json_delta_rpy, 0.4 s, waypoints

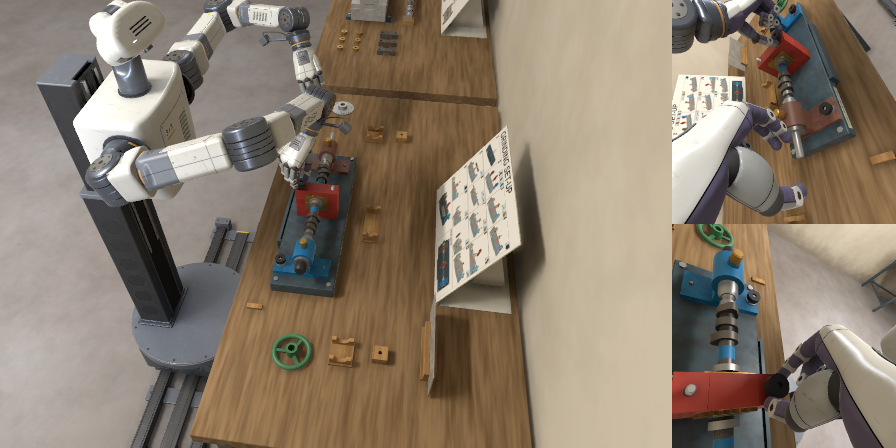R 444 1 151, 0 0 -100, -50 -87 0, 13, tips 16 27 125, 15 65 126, 7 44 72, -10 41 64, -21 40 58. L 420 323 207, 25 7 -97, -24 97 1, 48, tips 15 -15 124, 24 -78 125, 6 -78 125, -10 -41 66, -22 -39 60. Base. Camera 691 -1043 1145, -10 67 -74, 99 14 0

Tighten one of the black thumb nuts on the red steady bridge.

{"right": {"position": {"x": 0.8, "y": -0.4, "z": 0.4}, "rotation": {"roll": 0.0, "pitch": 0.0, "yaw": -0.1}, "grip": 0.15, "thumb": {"thumb_x": -15.0, "thumb_y": 0.5, "thumb_z": 0.0}, "index": {"index_x": 13.6, "index_y": -0.1, "index_z": -0.1}, "middle": {"middle_x": 0.0, "middle_y": 0.0, "middle_z": -0.8}, "ring": {"ring_x": -0.1, "ring_y": 0.0, "ring_z": -0.5}, "little": {"little_x": 0.4, "little_y": 0.0, "little_z": 0.2}}, "left": {"position": {"x": 0.3, "y": -0.1, "z": -0.1}, "thumb": {"thumb_x": 0.1, "thumb_y": -0.1, "thumb_z": 0.0}, "index": {"index_x": 0.0, "index_y": 0.2, "index_z": 0.0}, "ring": {"ring_x": 0.0, "ring_y": -0.1, "ring_z": 0.1}, "little": {"little_x": 0.2, "little_y": 0.1, "little_z": 0.0}}}
